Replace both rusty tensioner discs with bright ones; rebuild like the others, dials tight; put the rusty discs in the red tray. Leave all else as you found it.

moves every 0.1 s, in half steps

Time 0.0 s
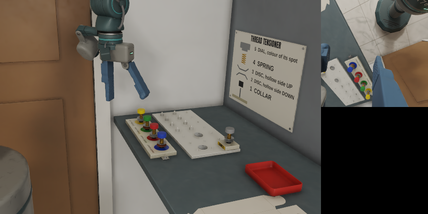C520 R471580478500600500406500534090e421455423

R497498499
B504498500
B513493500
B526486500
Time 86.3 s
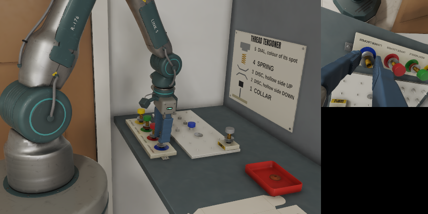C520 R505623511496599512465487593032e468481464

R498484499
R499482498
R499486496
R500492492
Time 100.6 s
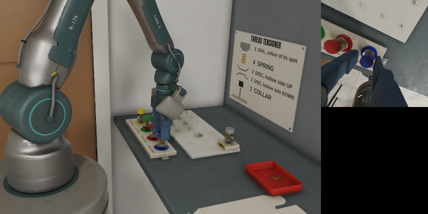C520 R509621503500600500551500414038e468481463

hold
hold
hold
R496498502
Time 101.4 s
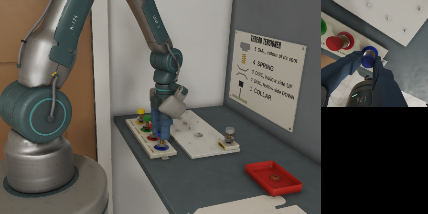C520 R509621504501600499555499416028e467481463

R497498501502506501500
R494498498502530501500
R492498497502560501500
R488498498502590501500
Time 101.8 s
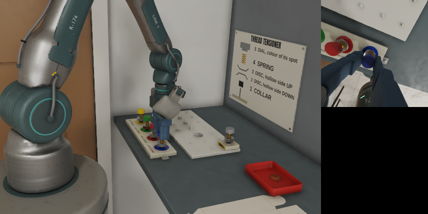C520 R508621504500600499535499406028e467481463

R485498499503608499500
R486498502502616498500
R486498505502618500500
R488498508502618501500
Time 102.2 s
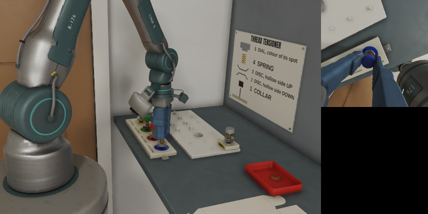C520 R505621504501600499454500411028e465480463

R489498510503618501500
R492498512502618499500
R493498512501618498500
R497498512503618499500
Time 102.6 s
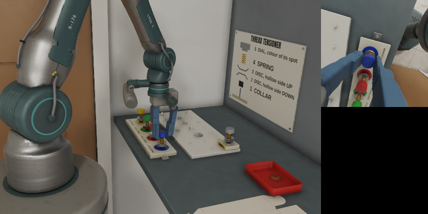C520 R503621507500600499402500479028e465480465

R499498512502618498500
R504498512502618498500
R506498509501620498500
R508498507501618497500
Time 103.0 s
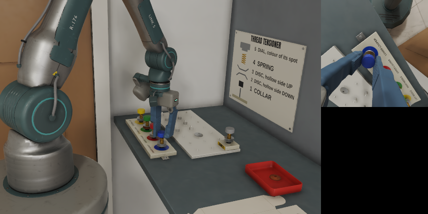C520 R504621510499600500422500562028e466481466

R509498505500618497500
R510498503500618497500
R512498499499618497500
R511498496499618498500
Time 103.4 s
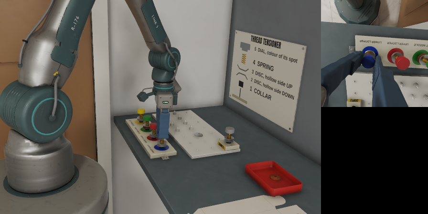C520 R507621511499600501498499600028e467482466

R510496494498618498500
R509496492498618498500
R506496489497618499500
R505496486497618500500
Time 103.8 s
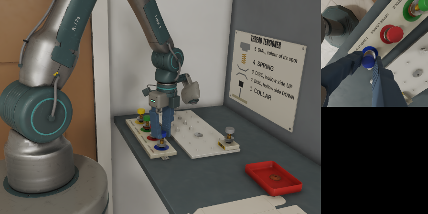C520 R510621509500600501576499565028e468482466

R502496486497618500500
R498496486497618501500
R495496486498614499500
R495496488498600500500
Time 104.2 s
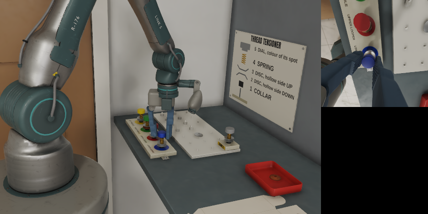C520 R510621507501600501599499484028e468481464

R494496491498578502500
R494496496500544500500
R497496499500516500500
hold
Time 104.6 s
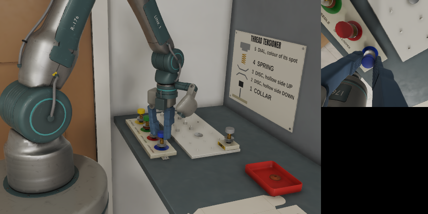C520 R510621505501600500586499449028e468481464

hold
R498496501500500500511
hold
hold
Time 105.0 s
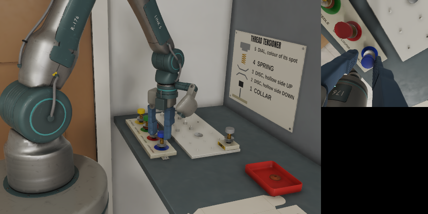C520 R510622505501600500586499448039e468481464

R496496500
hold
R499498498
R503498498500490500500
R507496503500448500500
R504496511501404502500
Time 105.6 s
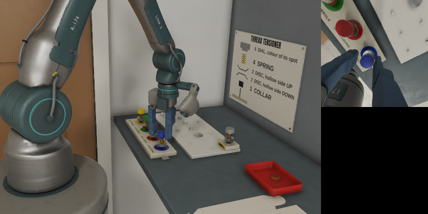C520 R511621506501600500593499462039e468482464

R501498517501384502500
R497498517500380500500
R491498516500380498500
R487498515500380500500
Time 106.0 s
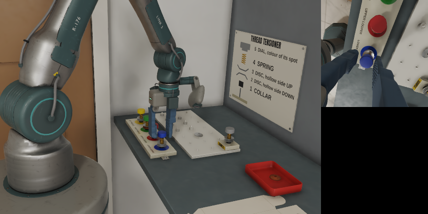C520 R511621509500600500588500547039e469482466

R486498513500380500500
R484496510502380501500
R481496504501380502500
R478498500500380500500
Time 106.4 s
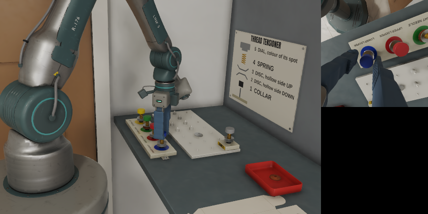C520 R508621512500600500518500598039e467482467

R479498498500380500500
R480498493500380502500
R482498489501380502500
R484498487502380501500
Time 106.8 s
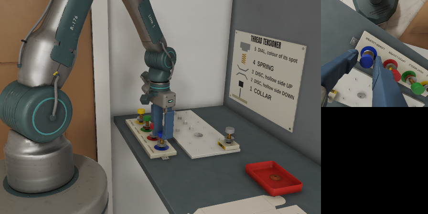C520 R504622511500600500434500575039e465481466

R488498484500380500500
R491498481500380500500
R496496480498380501500
R500496480498380500500
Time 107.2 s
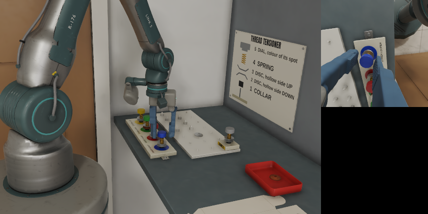C520 R502621507501600500400501496039e464480464

R505498480500380502500
R507498481499380502500
R510498485500380500500
R512498489500380500500
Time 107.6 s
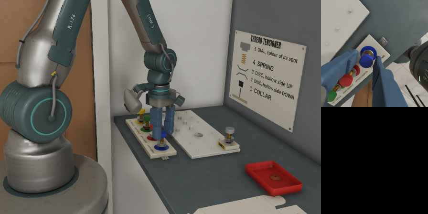C520 R504621504500600500441500419039e465480463

R515498494500380500500
R518498497499380498500
R518498501500380498500
R514498503500388500500
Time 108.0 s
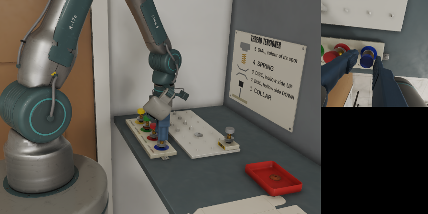C520 R508621503500600500526500403039e467480463

R505498505500430500500
R498496508500474500500
R494496506
hold
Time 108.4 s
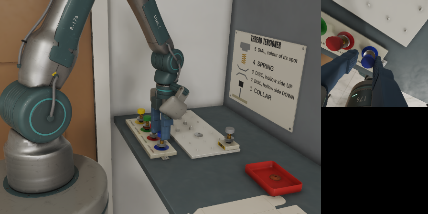C520 R509621504500600500555500417039e467481463

hold
R497498501501502498461
hold
R497498501500500500500
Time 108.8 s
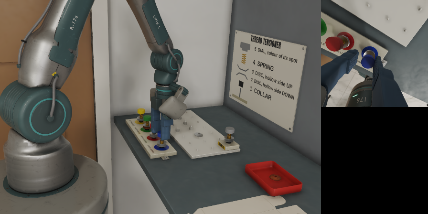C520 R509621504500600500555500416033e467481463

hold
hold
hold
R496498499500518500500
